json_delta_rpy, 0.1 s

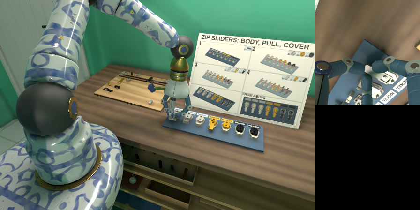R 399 -164 34, -16 3 -99, 99 6 -16, 13, tips 0 -13 132, 15 8 133, -12 6 133. Base. Camera -166 -344 496, 76 33 -57, 39 -92 -2

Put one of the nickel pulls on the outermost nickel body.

{"arm": {"position": {"x": 0.0, "y": 0.3, "z": -1.8}, "grip": 0.00}}
